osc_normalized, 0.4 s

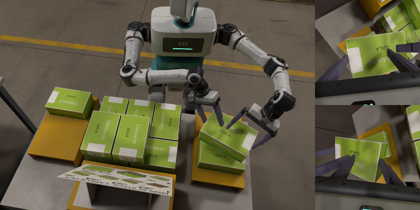R 516 136 1093, 33 40 -85, -49 -70 -52, 81. L 588 258 1092, 8 -35 -93, -55 -79 25, 128. Base. Camera 1103 -118 2068, -57 0 -82, -2 100 1

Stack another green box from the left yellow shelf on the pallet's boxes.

[-0.183, 0.026, 0.040, 0.001, 0.005, -0.412, -0.20, -0.049, -0.073, 0.041, 0.001, -0.008, -0.410, -0.97, 0.000, 0.000, 0.000]
